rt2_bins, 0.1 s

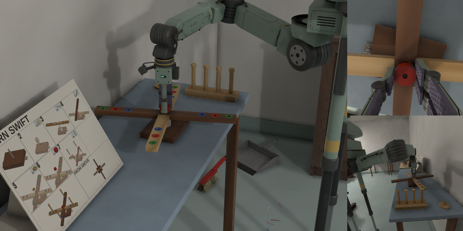R 650 198 95, 0 0 -100, 31 -95 0, 31. Base. Camera -57 1765 898, 36 -82 -44, -92 -39 -1

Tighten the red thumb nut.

0 128 128 128 128 128 105 202 128 128 128
